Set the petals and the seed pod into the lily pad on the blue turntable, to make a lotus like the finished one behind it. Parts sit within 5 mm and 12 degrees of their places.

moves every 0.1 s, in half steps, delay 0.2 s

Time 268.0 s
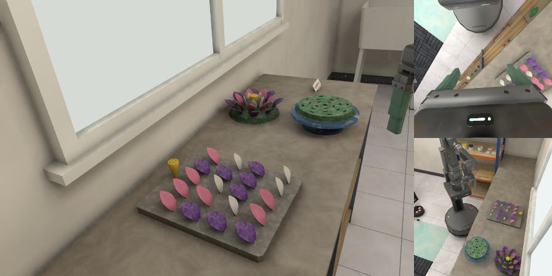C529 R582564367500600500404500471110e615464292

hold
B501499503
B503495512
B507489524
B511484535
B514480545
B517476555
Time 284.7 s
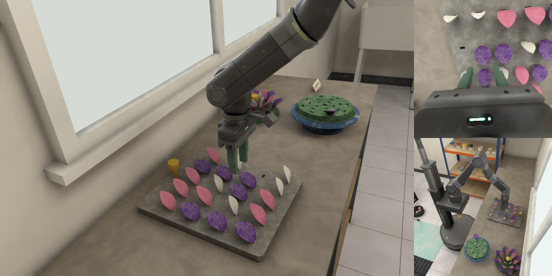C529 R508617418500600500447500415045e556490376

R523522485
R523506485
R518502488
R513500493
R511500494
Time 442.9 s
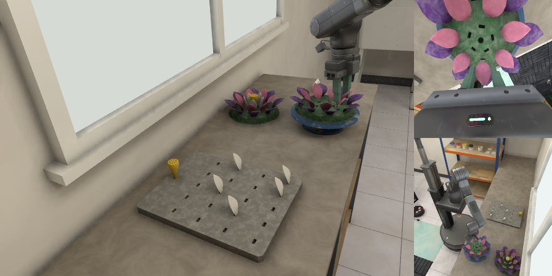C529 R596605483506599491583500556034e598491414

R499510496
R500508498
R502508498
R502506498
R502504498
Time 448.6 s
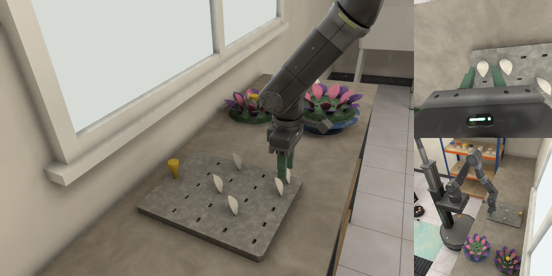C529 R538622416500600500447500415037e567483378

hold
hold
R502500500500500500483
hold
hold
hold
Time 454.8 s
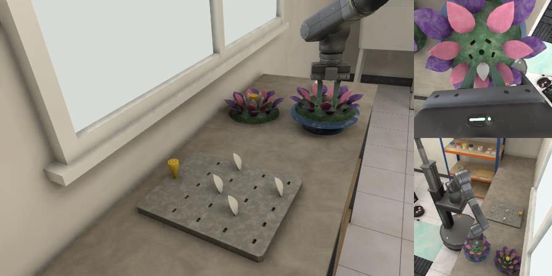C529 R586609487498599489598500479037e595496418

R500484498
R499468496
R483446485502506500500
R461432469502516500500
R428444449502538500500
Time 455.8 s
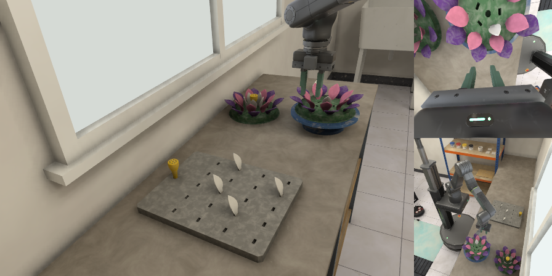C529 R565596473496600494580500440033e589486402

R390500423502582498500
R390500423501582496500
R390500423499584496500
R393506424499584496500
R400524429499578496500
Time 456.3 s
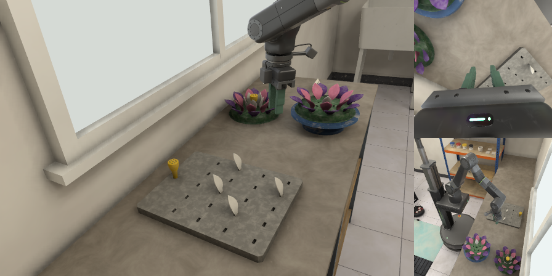C529 R535596453497600500516500401033e577483389

R409542433500570498500
R433556453500552500500
R463564471498530500500
R485554489498512500500
R497536496
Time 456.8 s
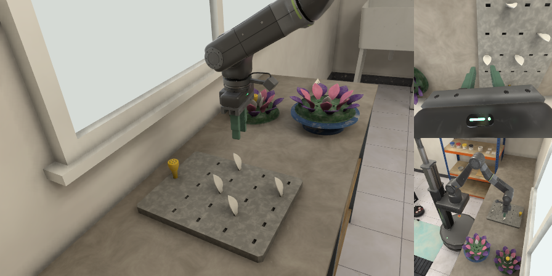C529 R510604435500600501452501412033e561489382

R502516500
R502504500
hold
hold
hold
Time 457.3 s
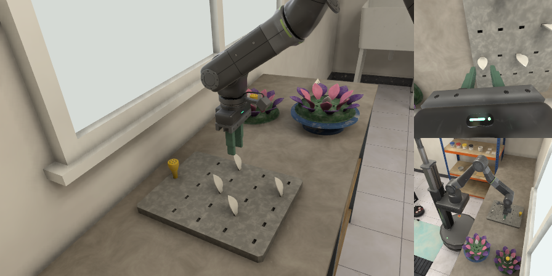C529 R508613434500600500448500415033e556493384

hold
R502498500
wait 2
R502512500
R502526500
R502540500
R502544500
R504536499
R502522498
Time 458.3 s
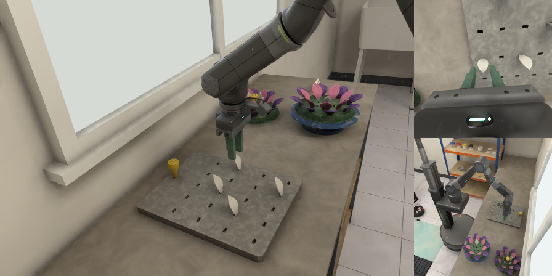C529 R508618434500600500448500415033e554496385

R502510498
hold
hold
hold
R502498500500500500488
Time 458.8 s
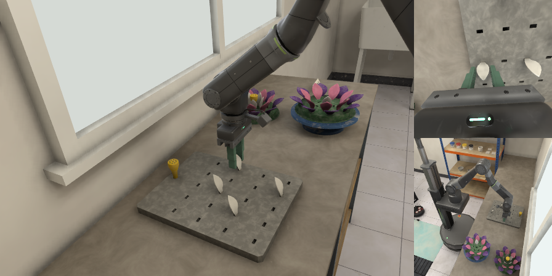C529 R508624434500600500448500415033e552499387

hold
hold
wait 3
R500490498
R500474498
R502446500
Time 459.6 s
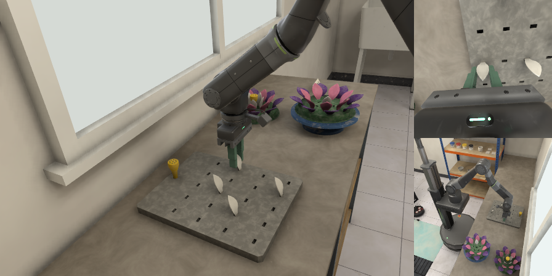C529 R508624434500600500448500415027e552499387

R504414499
R514392509500496502500
R530384525500488502500
R554398544500480502500
R576426564503476504500
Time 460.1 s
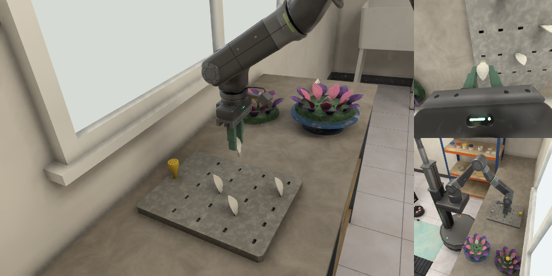C529 R509607435499600500449500414027e560490383

R594458579503474504500
R601482585503474504500
R604494587503474504500
R603498585503472504500
R603498585501472504500
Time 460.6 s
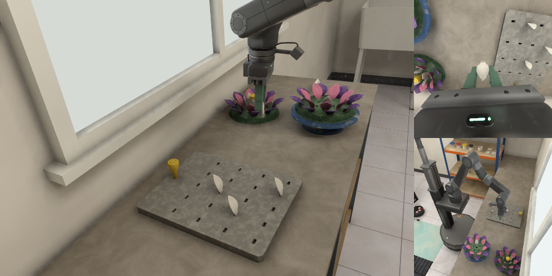C529 R529590453496600501468500405027e576482387

R603500585500474502500
R603500583501474504500
R601500583501474504500
R600504581503476504500
R595518576502478502500
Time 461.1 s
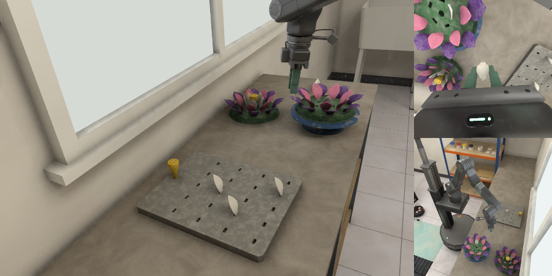C529 R557590476492600500493499400027e588485400

R573536558500484502500
R544556534500492500500
R519556512
R506540501502500500500
R502520498
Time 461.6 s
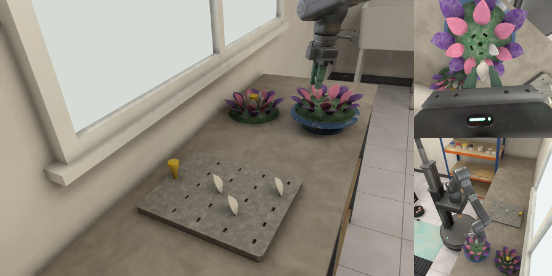C529 R578598494489599498510499400027e595493415

R499506496
hold
hold
hold
R502498498
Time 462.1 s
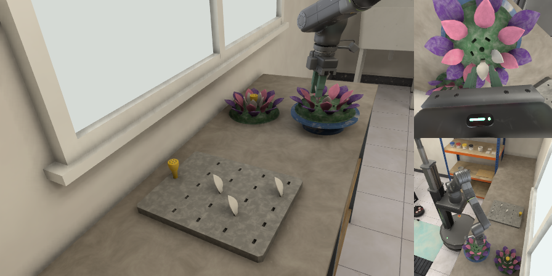C529 R579604495490599499510500400027e595496417

hold
hold
hold
hold
hold
hold
R499498496
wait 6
R500500498
R500504500
R500506500
R502508498
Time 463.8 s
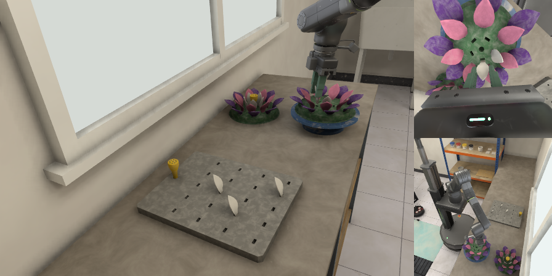C529 R579604495490599499510500400027e595496417

R502510498
R502510498
R500510498
R500508498
R500508498
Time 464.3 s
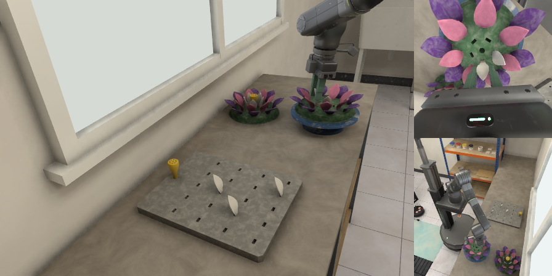C529 R579607495490599499510500400027e594497419

R502506498
R502504498
hold
hold
R500498498500500500510
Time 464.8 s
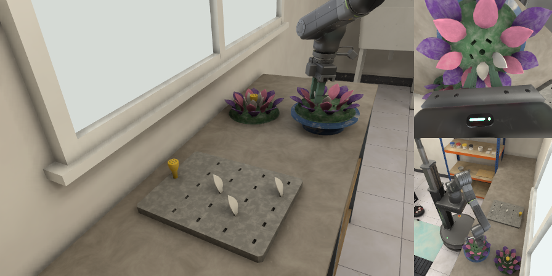C529 R579609495490599499510500400027e594498420

R500498498500500500506
hold
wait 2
R501498496
R501494496
R502480498
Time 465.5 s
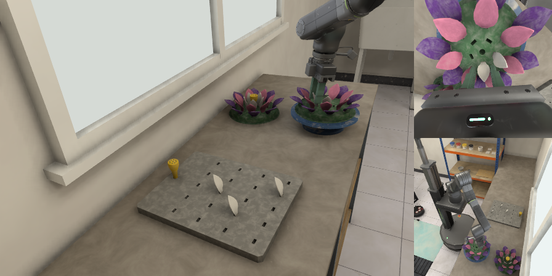C529 R579609495490599499510500400033e594498420

R498462492
R488442474500502500500
R473434450500506500500
R456452417502512498500
R446476395501520496500
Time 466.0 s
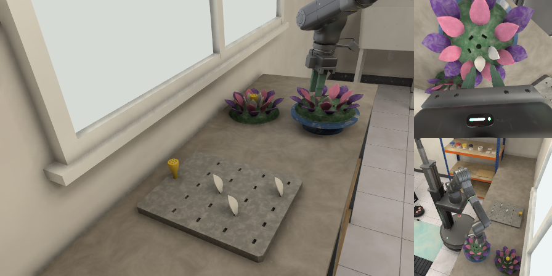C529 R577600491489599499509500400033e595494415

R440492386499524496500
R439496384499524496500
R441498383499524496500
R441498383499526496500
R439500384497526496500
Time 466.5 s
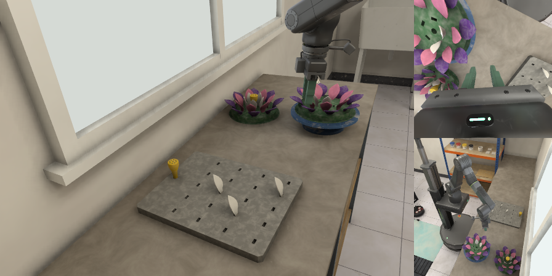C529 R562596463493600501489501401033e590481395

R439498384497524496500
R439498384497524496500
R439500384498526498500
R440506386498526498500
R443516389497524496500
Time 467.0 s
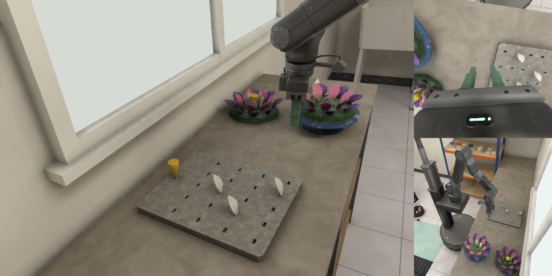C529 R545596432497600501466500406033e586474377

R448534398497522496500
R456550415498518498500
R472562444498510500500
R486560472498504500500
R496544491
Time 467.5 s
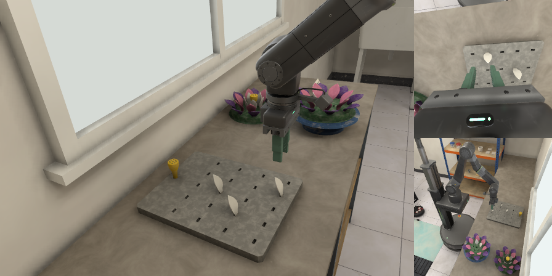C529 R532604406500600501448501414033e578474366

R500526498
R502512500
hold
hold
hold
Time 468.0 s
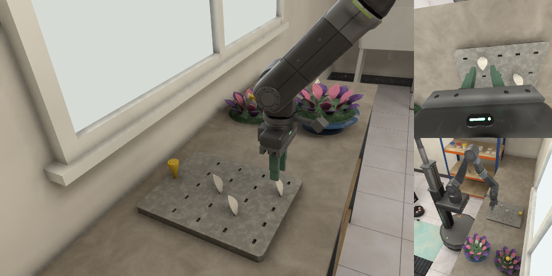C529 R530613404500600500448500415033e569479368

hold
hold
R502498502
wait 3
R502512500
R502528500
R502540498
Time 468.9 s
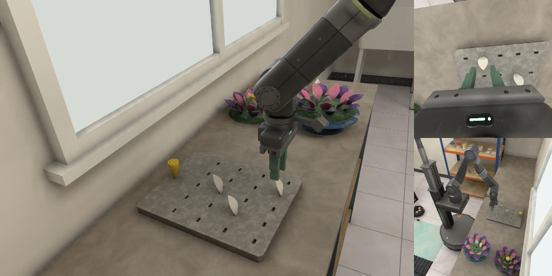C529 R530613404500600500448500415033e570479368

R502544498
R502536500
R502522500
R502510500
hold
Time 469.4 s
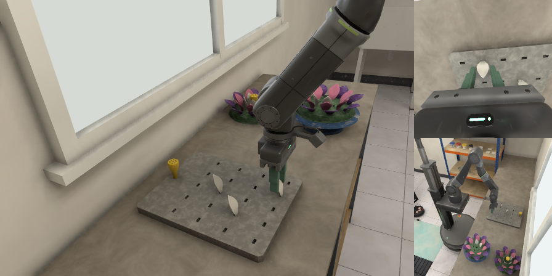C529 R530623404500600500448500415033e563484371

hold
hold
R500498500500502500488
hold
R502498498
hold
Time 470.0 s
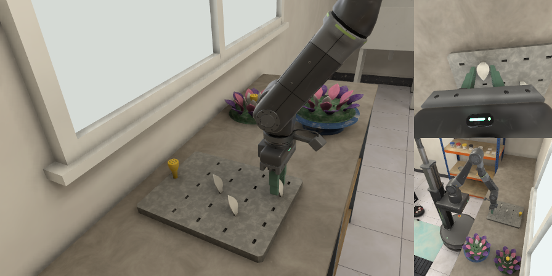C529 R530624404500600500447500415033e562485372

hold
hold
R502492500
R502478500
R502452500
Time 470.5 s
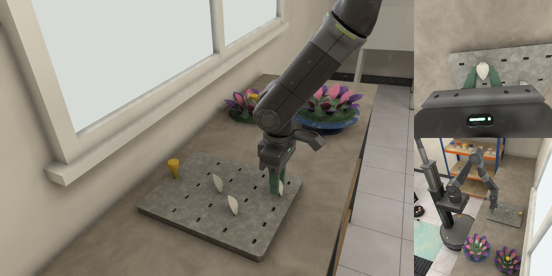C529 R530624404500600500447500415027e562485371

R502424500
R508400509500502500500
R515388525500506502500
R527398550502512502500
R542420577502516502500
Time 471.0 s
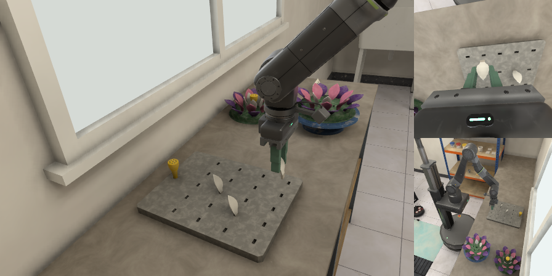C529 R531605405500600500446500416027e573477367

R553448597502518502500
R559476608502520502500
R561492610502520502500
R562500612502520502500
R562502612504520501500
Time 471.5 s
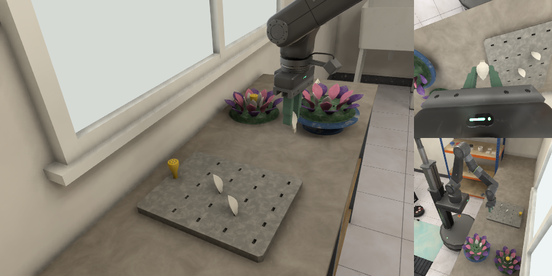C529 R544590429497600501433499426027e587472370

R562500614504520501500
R562500614504520501500
R562502612505520503500
R562502612505518503500
R562500612504518501500
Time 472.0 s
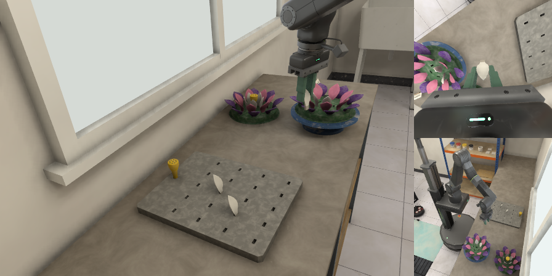C529 R560590460496600504421499439027e590476386

R561500610504520501500
R561500610506520501500
R561508606504518501500
R555522597504514499500
R541540571502508500500
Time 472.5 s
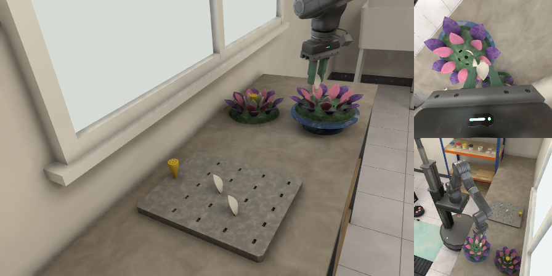C529 R577590490495600508411500454027e594485404

R522554536
R509552513
R502536500502500500500
R500518498
R499506496
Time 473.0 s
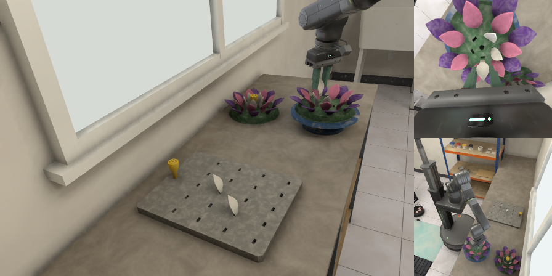C529 R584602504496599509409500459027e596497419

hold
hold
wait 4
R499498496
hold
hold
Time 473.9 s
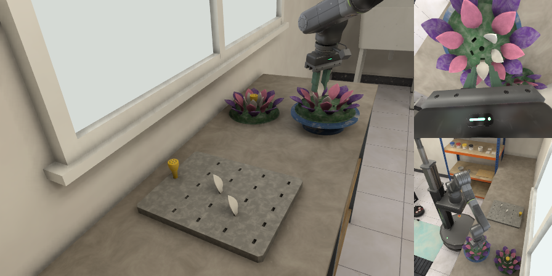C529 R584604504496599509409500459027e595497419

R502498498
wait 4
R502500498
R502504498
R502506498
R500508498
R500508498
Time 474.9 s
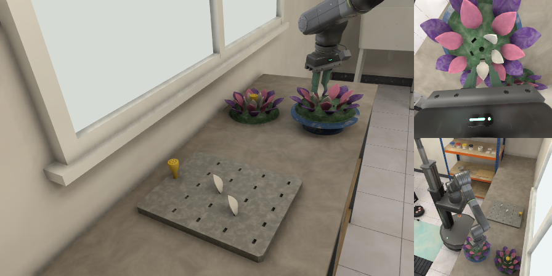C529 R584605504496599509409500459027e595498420

R502510498
R502508498
R502508498
R499508496
R499506496
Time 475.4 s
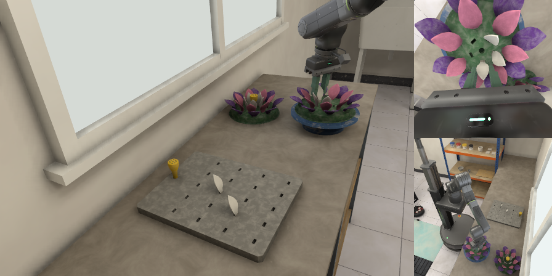C529 R584608504496599509409500459027e595499421

R502504498
hold
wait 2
R500498498500500500510
R500498498500500500506
hold
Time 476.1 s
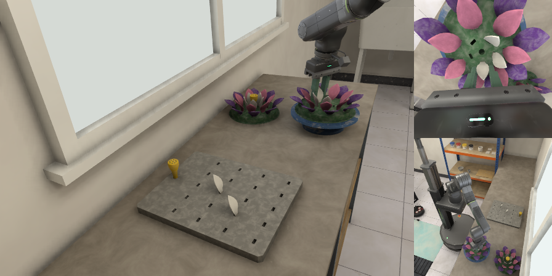C529 R584609504496599509409500459027e595500421

hold
R502492498
R502478498
R494460491
R481440477
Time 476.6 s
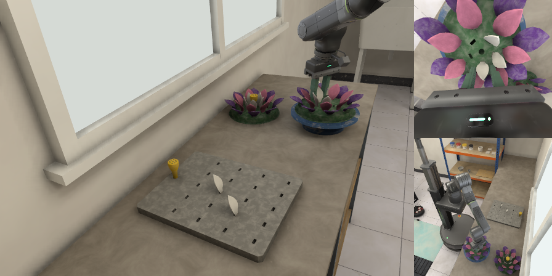C529 R584609504496599509409500459033e595500421

R461434457500496500500
R435454432500490500500
R417478413498486498500
R411492406496484499500
R411498406496482499500
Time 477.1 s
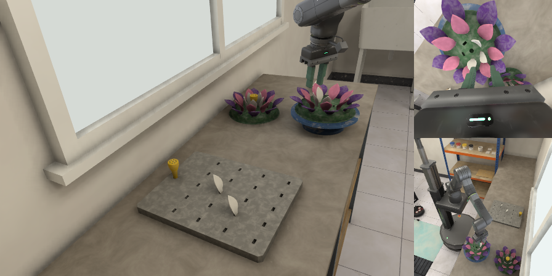C529 R576596495495599509410500456033e593491411

R411498406498482498500
R411498404498482498500
R411498404496482499500
R411498406496482499500
R411500406498482498500
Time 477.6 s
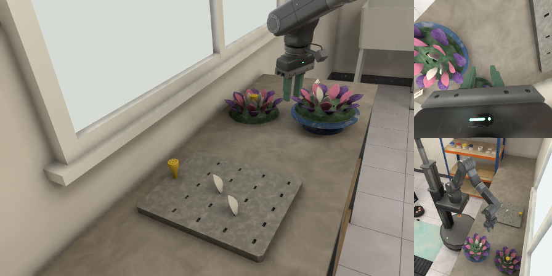C529 R551596470496600506418501442033e583484396

R411498406498482498500
R411498406498482498500
R412498408498480498500
R412498408496480499500
R412500408496482499500
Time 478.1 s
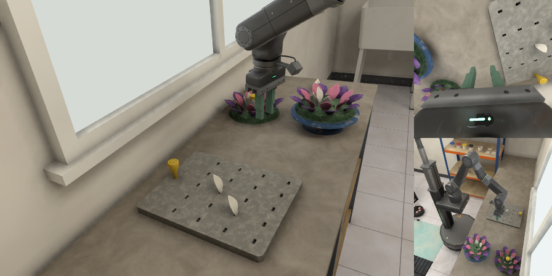C529 R527596445498600503430501429033e573482384

R414506408498482498500
R416518411498484498500
R424538420498486498500
R440554437498490500500
R463562461498494500500
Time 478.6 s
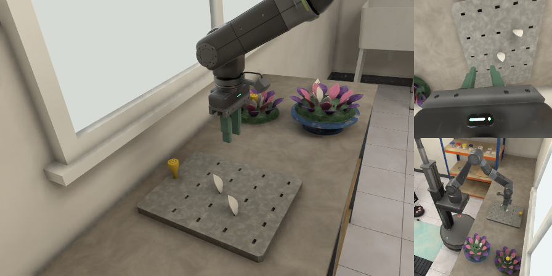C529 R503597420500600501443501418033e562485373

R484556481
R496540493
R502522498
hold
hold
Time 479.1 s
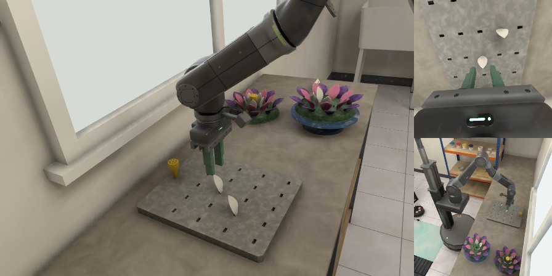C529 R493612411500600500447500415033e551492371

R502498500
hold
hold
hold
R502500502
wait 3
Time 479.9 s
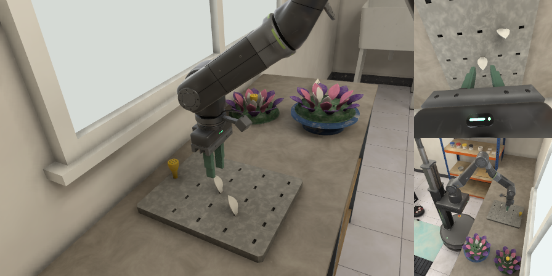C529 R493613411500600500447500415033e551493371

R502512500
R502526500
R502538500
R502542500
R502536500
R502522500
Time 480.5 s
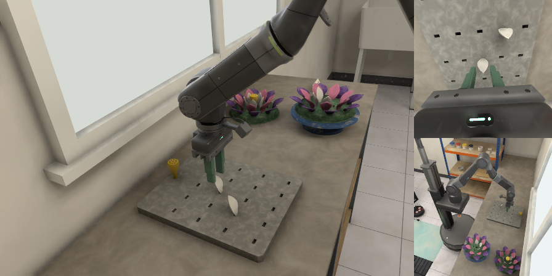C529 R493618411500600500447500415033e548496372

R502510500
hold
hold
hold
R502498500500500500488
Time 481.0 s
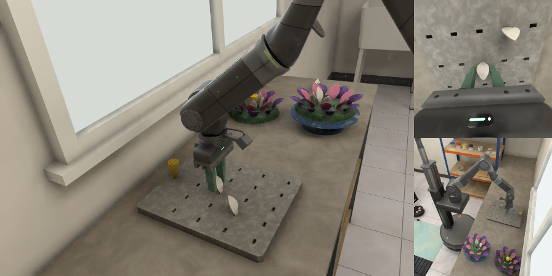C529 R494624411500600500447500415033e545499373

hold
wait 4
R502490500
R502476500
R502448500
R502416500
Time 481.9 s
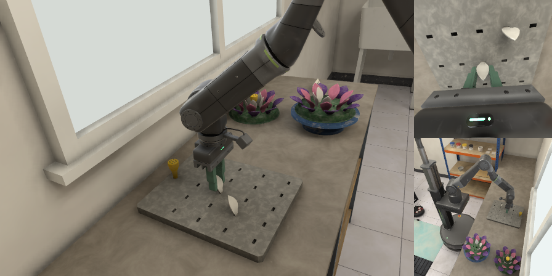C529 R494624411500600500447500415027e546498373

R512394510500506500500
R529384523502518502500
R552398544502532502500
R574424564500544502500
R590456580500552502500
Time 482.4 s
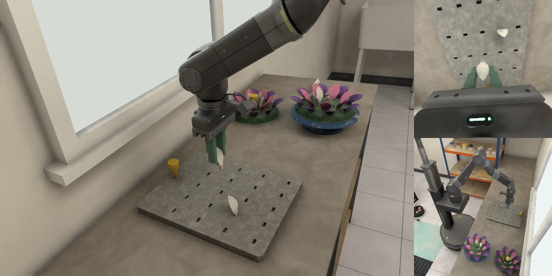C529 R496601413499600500442500419027e558487370

R597480586502554502500
R600494588504554499500
R600498590504554499500
R600500590504554499500
R600498590504554501500
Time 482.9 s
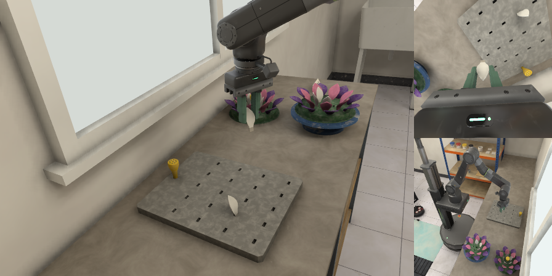C529 R519590434498600502411500454027e573480377

R602498587504554501500
R602498587504554499500
R600500588504554497500
R600500588504554499500
R601498585504554499500
